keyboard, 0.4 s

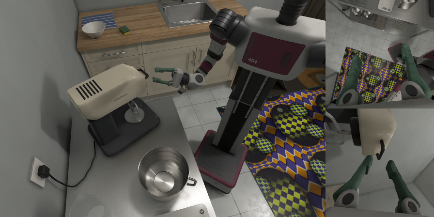R -43 611 697, -95 -29 -9, 26 -94 22, 36. L 578 290 345, -34 90 -28, -71 -5 70, 100. Camera 878, -2 78 63, 100 2 0

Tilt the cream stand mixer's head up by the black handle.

R> a24 r8
